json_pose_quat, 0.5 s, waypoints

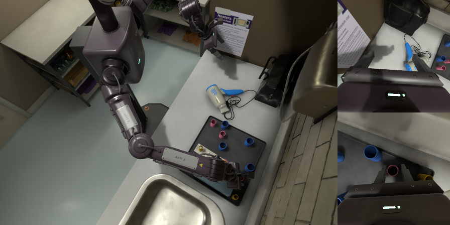R 645 -530 938, 50 0 -86, 0 -100 0, 40. L 553 88 1151, 64 -4 -77, -6 -100 0, 110. Base. Camera 428 -661 1907, -15 44 -89, 99 8 -12
{"right": {"position": [0.645, -0.530, 0.938], "rotation": [0.001, -0.966, 0.000, -0.260], "gripper": 0.040}, "left": {"position": [0.553, 0.088, 1.151], "rotation": [0.009, 0.939, -0.029, 0.342], "gripper": 0.110}, "base": [0.000, 0.000, 0.000]}

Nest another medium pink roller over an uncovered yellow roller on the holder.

{"right": {"position": [0.645, -0.530, 0.953], "gripper": 0.023}}
